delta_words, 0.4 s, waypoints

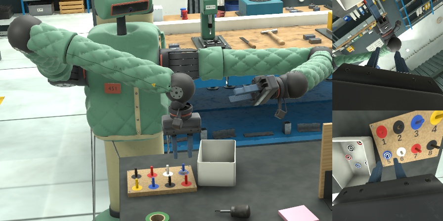R 15 699 1439, 0 100 0, -100 0 -9, 32. L 183 549 1512, -93 0 -36, 26 -70 -66, 40. Camera 778, -2 36 93, 100 5 0

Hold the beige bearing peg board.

R up 61 away 12 tipaway 0 L right 0
